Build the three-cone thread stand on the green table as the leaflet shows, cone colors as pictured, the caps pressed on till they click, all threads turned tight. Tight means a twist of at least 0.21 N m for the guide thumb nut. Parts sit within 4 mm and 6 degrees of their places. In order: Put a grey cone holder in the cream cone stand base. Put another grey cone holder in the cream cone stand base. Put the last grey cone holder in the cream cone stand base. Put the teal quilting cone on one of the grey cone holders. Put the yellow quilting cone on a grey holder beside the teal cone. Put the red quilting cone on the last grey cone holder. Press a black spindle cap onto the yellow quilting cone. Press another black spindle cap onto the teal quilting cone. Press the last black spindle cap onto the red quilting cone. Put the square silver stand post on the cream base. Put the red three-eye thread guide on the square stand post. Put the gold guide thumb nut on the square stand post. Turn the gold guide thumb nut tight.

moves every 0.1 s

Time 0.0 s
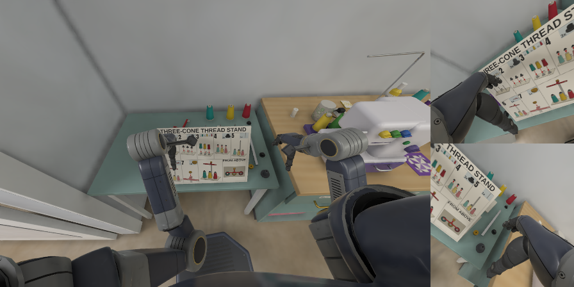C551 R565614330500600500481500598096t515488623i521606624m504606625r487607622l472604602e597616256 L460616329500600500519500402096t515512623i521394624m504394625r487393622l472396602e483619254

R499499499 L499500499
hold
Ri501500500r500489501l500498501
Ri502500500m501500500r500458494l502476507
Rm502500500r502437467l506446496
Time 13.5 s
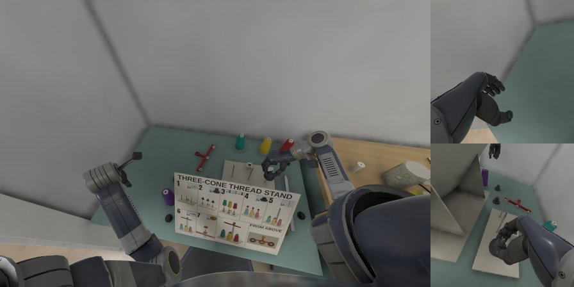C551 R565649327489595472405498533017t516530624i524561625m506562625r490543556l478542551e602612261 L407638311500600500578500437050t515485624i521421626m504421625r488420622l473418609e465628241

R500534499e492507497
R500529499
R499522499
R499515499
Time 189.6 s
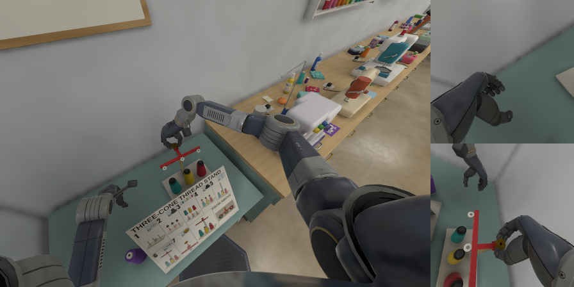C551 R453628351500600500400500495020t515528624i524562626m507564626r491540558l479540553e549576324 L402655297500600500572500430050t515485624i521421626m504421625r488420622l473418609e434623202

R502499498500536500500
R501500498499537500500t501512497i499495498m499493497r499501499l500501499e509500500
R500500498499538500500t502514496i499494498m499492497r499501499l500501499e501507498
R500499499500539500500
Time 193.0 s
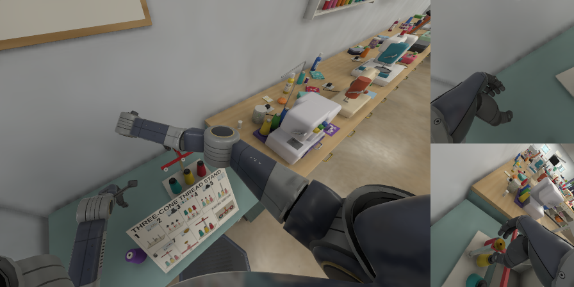C551 R453628351500600500578500563040t514519625i524574625m506574625r490541562l479539555e506573308 L402656297500600500572500430050t515485624i521421626m504421625r488420622l473418609e434623202

Rr500500502l501499504
Rr500500502
Rr500500502l500500502
Rr500500502
R502499499500499501500i499500500r500500502
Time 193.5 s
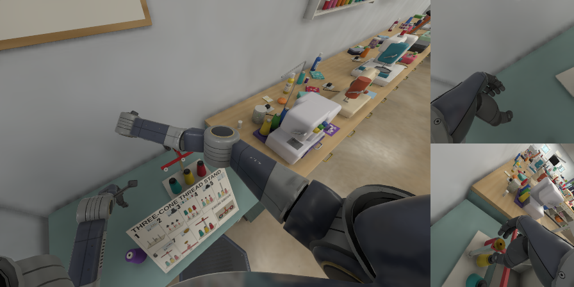C551 R454628351500600500578500563040t515519625i524574625m506574625r490541565l479539559e506573308 L402656297500600500572500430050t515485624i521421626m504421625r488420622l473418609e434623202

R502499499500491501500e511499510
R502500499500481500500
R502499499500470500500
R501499499500461500500
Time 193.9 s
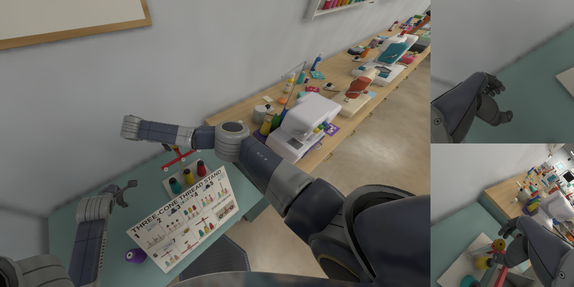C551 R454628350500600500557500582040t515519625i523574625m506574625r490540566l479539559e516574314 L402655297500600500572500430050t515485624i521421626m504421625r488420622l473418609e434623203

R501499499500456500500
R502500498500455500500e545502517
R502500499500456501500
R501499499500456501500e543500510
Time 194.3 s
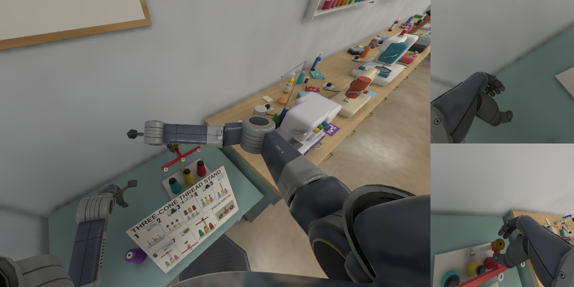C551 R454628350500600500493500600040t515519625i523574625m506574625r490540566l479539559e535576322 L402655297500600500572500430050t515485624i521421626m504421625r488420622l473418609e434623203

R501499499500456500500
R501498499500456500500
R501499499499456501500e531499502
R501500500499457501500e523492503
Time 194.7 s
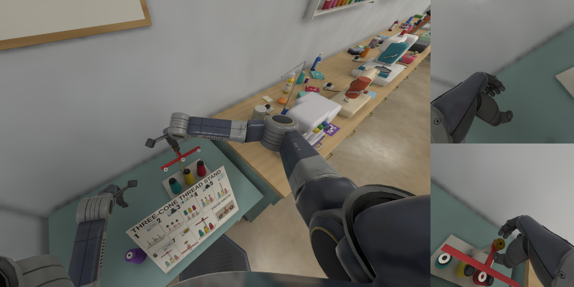C551 R453628350501600500431501572040t515519625i523574625m506574625r490540566l479539559e551576324 L402656297500600500572500430050t515485624i521421626m504421625r488420622l473418609e434623202

R501499501500460501500
R500498501500464501500
R500498500500465501500
R501499499500463500500
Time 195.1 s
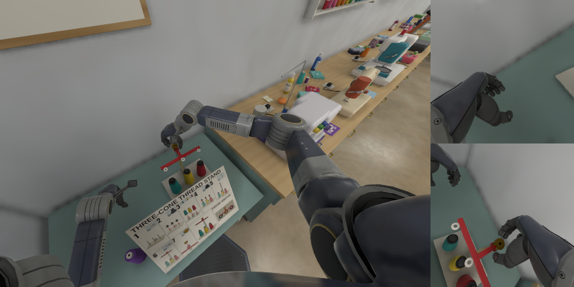C551 R453628350500600500403500522040t515519625i523574625m506574625r490540566l479539559e554576324 L402655297500600500572500430050t515485624i521421626m504421625r488420622l473418609e434623202

R501500499500462500500
R501500500500460500500e471499499
R501500499500459500500
R500498499500472501500
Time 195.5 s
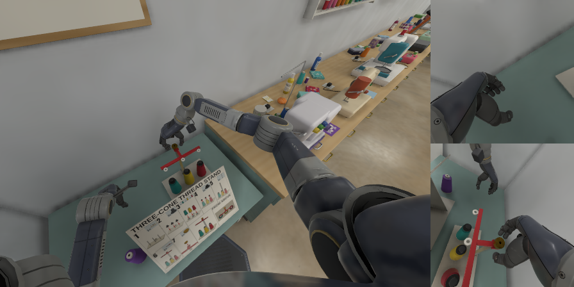C551 R454628350500600500407500463040t515519625i523574625m506574625r490540566l479539559e542576323 L402655297500600500572500430050t515485624i521421626m504421625r488420622l473418609e434623202

hold
hold
hold
hold
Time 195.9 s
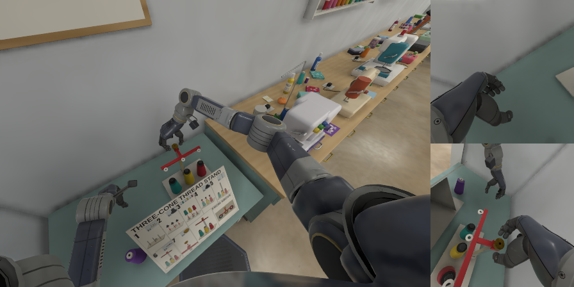C551 R453628350500600500411500455040t515519625i523574625m506574625r490540566l479539559e539576323 L402655297500600500572500430050t515485624i521421626m504421625r488420622l473418609e434623202

R501500499
hold
R500500499
hold
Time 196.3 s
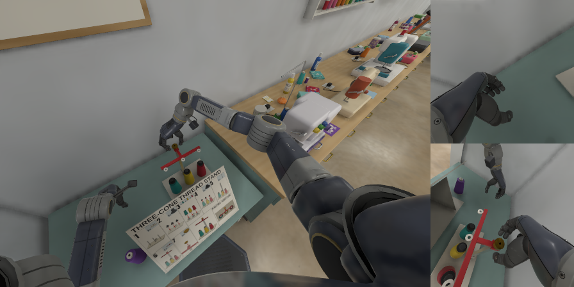C551 R453628350500600500411500455040t515519625i523574625m506574625r490540566l479539559e539576323 L402655297500600500572500430050t515485624i521421626m504421625r488420622l473418609e434623202

hold
Rt500504500i500497500m500497500
Rt500506500i500495500m500495500
Ri500495500
Rt500505500i500495500m500495500
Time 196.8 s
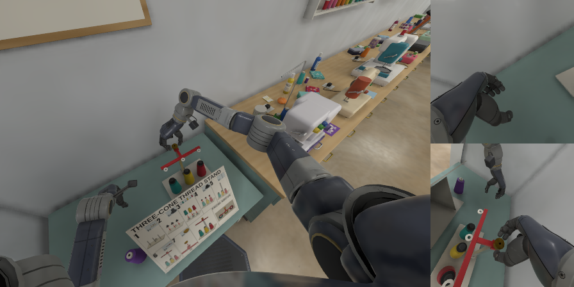C551 R453628350500600500411500455031t515524625i523570625m506570625r490540566l479539559e539576323 L402655297500600500572500430050t515485624i521421626m504421625r488420622l473418609e434623202

Rt500505500i500495500m500495500
Rt500505500i500495500m500495500
Rt500505500i500495500m500495500
Rt500500499i500499500m500495500
